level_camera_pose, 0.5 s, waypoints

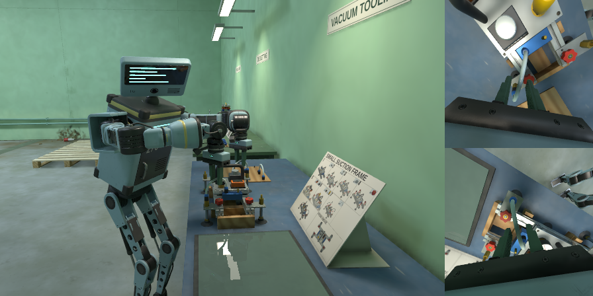R -27 362 1090, 0 100 -1, -72 1 70, 30. L 88 364 1375, 1 100 -1, -72 1 69, 30. Base. Camera 529, 0 20 98, 100 1 0
R493590522500600499428501570030 L522591594501600499428501569030 B500500500

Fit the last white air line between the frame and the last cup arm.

R494583522499600500428500570030 L521583595500600499428500569030
